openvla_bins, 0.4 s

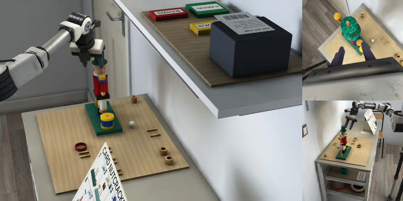R -211 -134 1834, 11 53 84, 98 10 -19, 52. Base. Camera 1044, -1 -88 -48

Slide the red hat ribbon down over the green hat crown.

115 203 122 128 128 128 121 128 128 128
